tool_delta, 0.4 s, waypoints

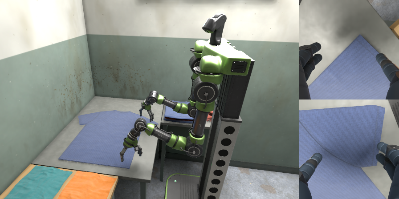R -17 865 1344, 0 100 0, 78 0 -63, 102, tips 0 -60 145, 12 58 147, -12 58 147. L -105 865 880, 1 100 0, -88 0 -48, 102, tips 0 60 146, 12 -59 147, -12 -59 147. Base. Camera 1760, 1 46 89, 100 -2 0

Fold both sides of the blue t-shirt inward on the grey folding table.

R516519514500500500464t500519500i500481500m500481500 L494511514499500512466t500482500i500518500m500518500 B500500500
